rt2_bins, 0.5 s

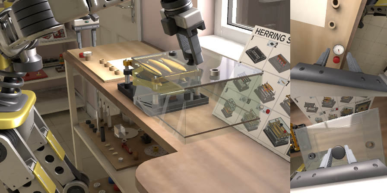R 515 -364 260, 29 12 -95, 39 -92 0, 37. L 180 490 82, 0 0 -100, -92 -39 0, 54. Base. Camera 365 -1313 539, 3 93 -37, 100 -5 -3

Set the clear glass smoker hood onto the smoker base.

0 117 220 145 128 128 128 192 128 128 128 128 128 128 131 128 128 128
